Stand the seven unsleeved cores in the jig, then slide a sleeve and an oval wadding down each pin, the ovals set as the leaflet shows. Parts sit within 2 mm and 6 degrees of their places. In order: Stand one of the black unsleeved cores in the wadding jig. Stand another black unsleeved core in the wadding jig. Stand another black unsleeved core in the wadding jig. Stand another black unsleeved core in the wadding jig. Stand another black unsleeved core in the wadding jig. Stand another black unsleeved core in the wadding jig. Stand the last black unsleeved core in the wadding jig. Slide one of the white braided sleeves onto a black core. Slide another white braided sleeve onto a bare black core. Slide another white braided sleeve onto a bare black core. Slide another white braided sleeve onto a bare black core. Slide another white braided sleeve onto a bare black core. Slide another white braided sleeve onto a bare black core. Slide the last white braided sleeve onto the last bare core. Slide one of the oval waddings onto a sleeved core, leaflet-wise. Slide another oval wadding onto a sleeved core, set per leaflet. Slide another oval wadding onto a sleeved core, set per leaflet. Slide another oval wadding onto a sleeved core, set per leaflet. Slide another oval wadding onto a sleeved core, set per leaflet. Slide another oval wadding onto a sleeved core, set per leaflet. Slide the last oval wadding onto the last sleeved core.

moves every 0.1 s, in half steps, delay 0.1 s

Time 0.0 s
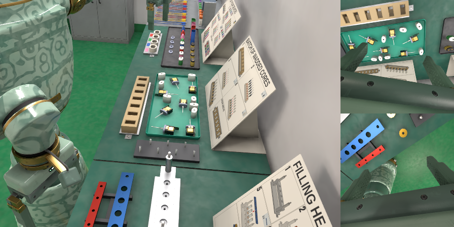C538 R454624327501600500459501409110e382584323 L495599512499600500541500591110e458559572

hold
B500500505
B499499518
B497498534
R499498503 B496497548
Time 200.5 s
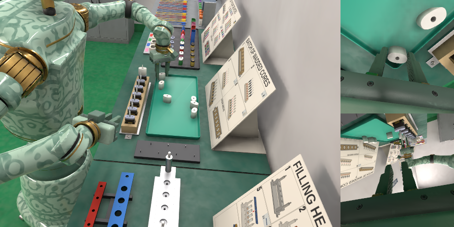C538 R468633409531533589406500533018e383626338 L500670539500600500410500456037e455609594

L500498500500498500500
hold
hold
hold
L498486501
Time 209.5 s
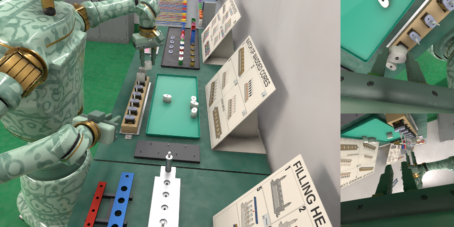C538 R468633409531533589406500533018e383626338 L485638503500600501407501464034e474594573

L468500467500550500500
L475500475500536500500
L483500486499522503500
L493498495498510501500
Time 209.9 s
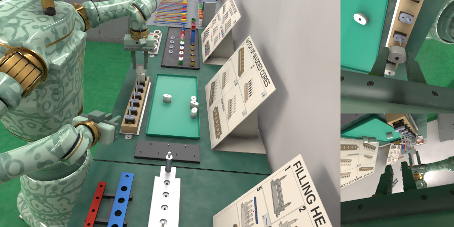C538 R468633409531533589406500533018e383626338 L478638496501600500400501500034e478593567

hold
L500498500500500500500
L500500500
L500502500
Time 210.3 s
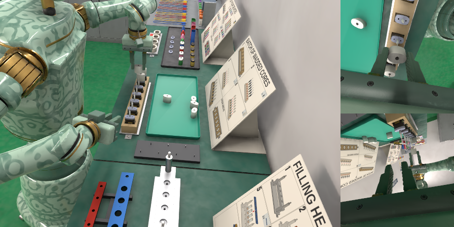C538 R468633409531533589406500533018e383626338 L478638495500600500400500505034e478593566

L498510501500502500500
L498522501500504500500
L498536501
L498546501500502500500
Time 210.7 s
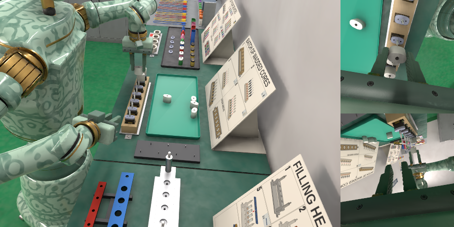C538 R468633409531533589406500533018e383626338 L478641495500600500400500506034e478594566

L500548500
L499548498
L499538498
L500526500
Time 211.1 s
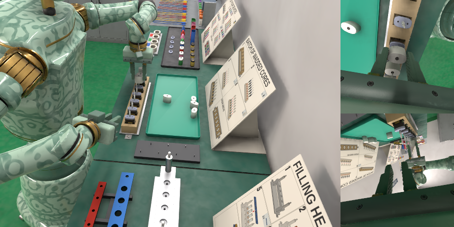C538 R468633409531533589406500533018e383626338 L478651495500600500400500507034e479600566

L498514501
L498504501
hold
hold
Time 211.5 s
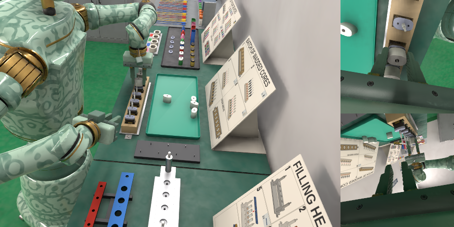C538 R468633409531533589406500533018e383626338 L477655495500600500400500507034e479603567

L500498500500500500506
hold
L500496500
hold
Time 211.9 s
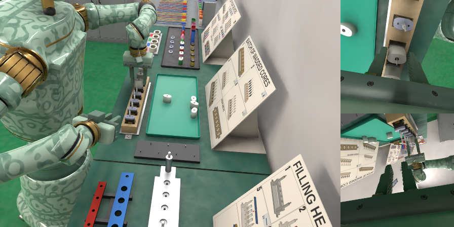C538 R468633409531533589406500533018e383626338 L478655495500600500400500507040e479603567

hold
L498498501
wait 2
L500486500
L500472500
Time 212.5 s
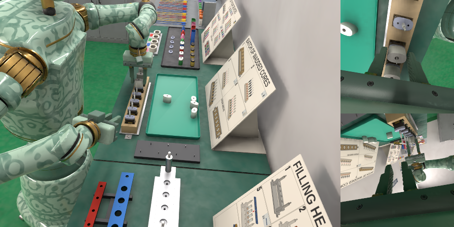C538 R468633409531533589406500533018e383626338 L478654495500600500400500507040e479602567

L500456500500502500500
L507446501500502500506
L530458497500506500500
L555480492500510500500
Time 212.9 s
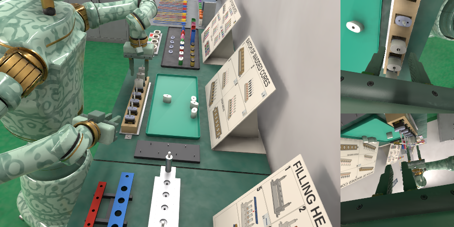C538 R468633409531533589406500533018e383626338 L479644495500600500400500508046e478597567

L579494490500516500500
L593502490500518500500
L593522490500518500500
L581544489499516498500
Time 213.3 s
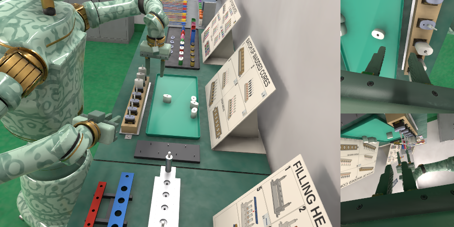C538 R468633409531533589406500533018e383626338 L497644493499600500402499520046e479593563

L553564493499512498500e511540483
L530574497
L512562498
L502540499
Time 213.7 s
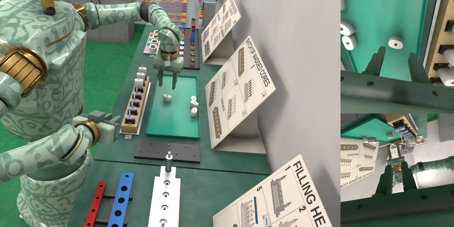C538 R468633409531533589406500533018e383626338 L507658492499600500404499527046e482600559

L498518501
L498506501
hold
hold
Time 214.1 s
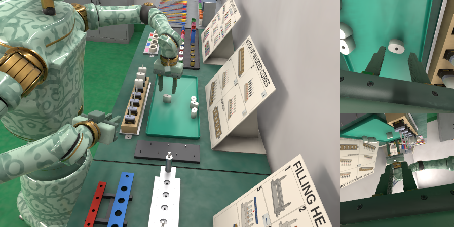C538 R468633409531533589406500533018e383626338 L507662492500600500404500527046e482603559

L499504498500504500500
L501512497500508500497
L501524497500508500500
L502534499500506500500
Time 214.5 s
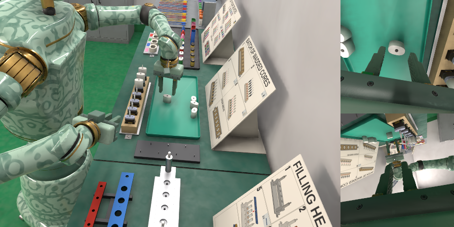C538 R468633409531533589406500533018e383626338 L508664492500600500405500530043e482604559

L502532499499504498497
L500524500
L500512500500500500497
L500502500500498500500
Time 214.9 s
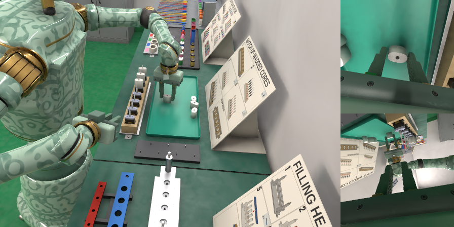C538 R468633409531533589406500533018e383626338 L508670492500600500405500533037e482607558

L497498499500496500497
hold
L500498500500498500500
hold
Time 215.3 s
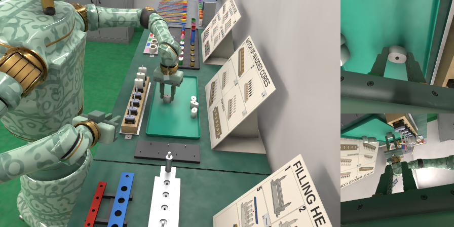C538 R468633409531533589406500533018e383626338 L508670491500600500405500531034e482608558

hold
hold
L498488501
L498474501
L498450501
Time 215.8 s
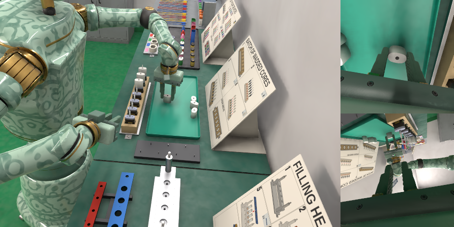C538 R468633409531533589406500533018e383626338 L508669491500600500405500530034e482607558

L497430499
L489414497500498500500
L477410495500494500500
L457418489500490500500
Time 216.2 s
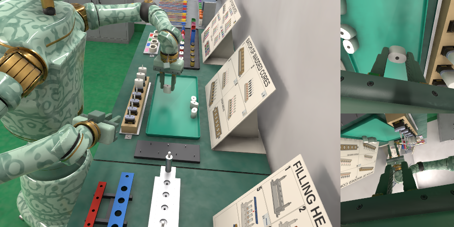C538 R468633409531533589406500533018e383626338 L507655491500600500405501530034e482599559

L438432484501486502500
L422452479501482502500e501484490
L414472477501480502500e506500485
L414488477500480500500
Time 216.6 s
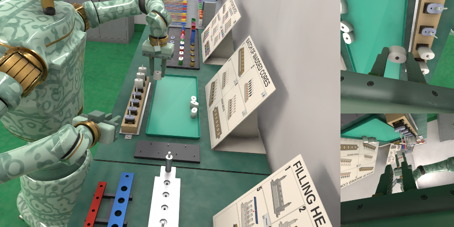C538 R468633409531533589406500533018e383626338 L495640487500600500402501520034e481591558

L424496478500480500500
L443500484501486502500
L465502490501492502500
L484502495
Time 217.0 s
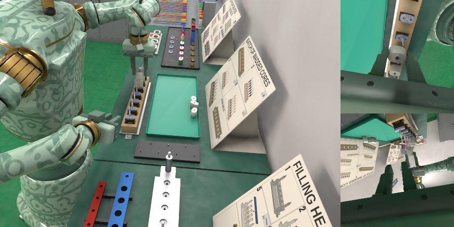C538 R468633409531533589406500533018e383626338 L479638483501600500400501506034e483592554

L495500498
hold
hold
L498510501
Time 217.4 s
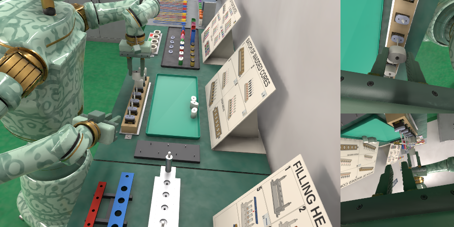C538 R468633409531533589406500533018e383626338 L477638482500600500400500505034e483593553

L497522499498502501500
L499536498498504501500
L499546498500504500500
L497550499
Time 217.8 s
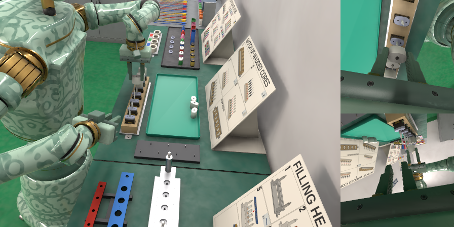C538 R468633409531533589406500533018e383626338 L477644482500600500400500507034e484596553

L498548501
L500540500
L500528500
L500514500
